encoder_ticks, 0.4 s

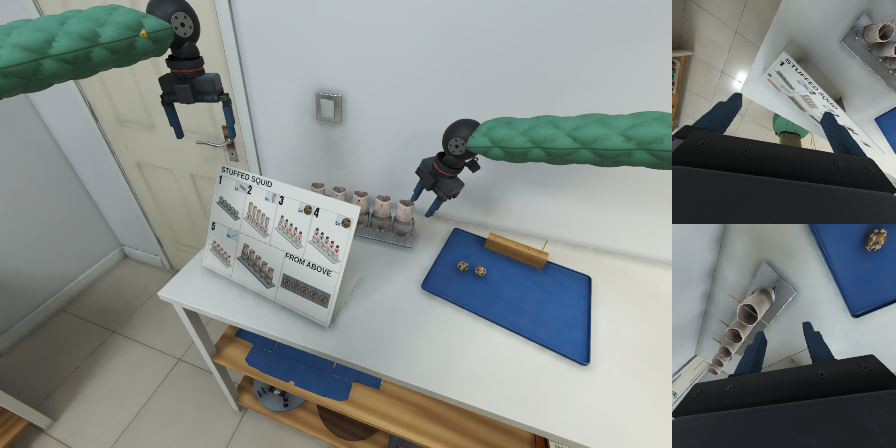R joints 105 51 -114 106 95 -60 -69, 801 -233 175, 18 21 -96, -83 -50 -26, 51. L joints 105 51 -93 97 -80 97 -133, 805 299 374, 0 0 -100, 0 -100 0, 110. Torso joints 730. Base. Camera 151 1 640, 77 0 -63, 0 -100 0
3243,2627,753,3257,3125,1370,1265,51,3246,2623,993,3155,1143,3157,537,110,730,0,0,2048

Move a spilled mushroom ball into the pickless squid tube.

3193,2726,778,3250,3271,1400,1230,48,3246,2623,993,3154,1143,3157,537,110,730,0,0,2048
